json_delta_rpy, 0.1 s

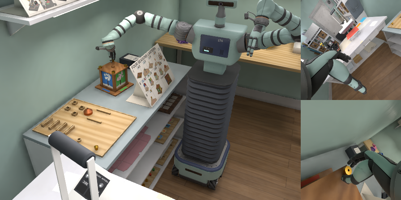R 254 -675 173, -1 0 -100, -96 -27 1, 34, tips 13 16 104, 20 63 105, 6 63 105. L 470 260 512, 0 0 -100, -100 0 0, 81, tips 13 10 103, 18 -89 104, 3 -90 105. Base. Camera 1768 380 1036, -75 -37 -55, -45 90 0

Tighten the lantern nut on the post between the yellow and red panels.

{"right": {"position": {"x": -0.1, "y": 0.4, "z": -0.2}, "rotation": {"roll": -0.1, "pitch": 0.0, "yaw": 11.1}}}
